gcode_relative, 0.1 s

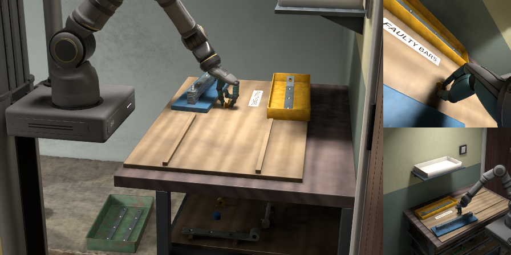R 458 192 26, 0 0 -100, 96 -28 0, 6, tips 13 25 104, 13 51 105, 5 37 61. Base. Camera 714 -1591 622, -19 92 -35, 98 20 0

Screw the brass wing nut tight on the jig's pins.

G91 G1 X-0.2 Y-0.1 Z1.7 A0.5 B0.0 C-0.5 S0.0
M100 (thumb) 0.1 -5.5 1.7
M100 (index) -0.9 6.6 2.2
M100 (middle) 0.0 0.1 -1.5
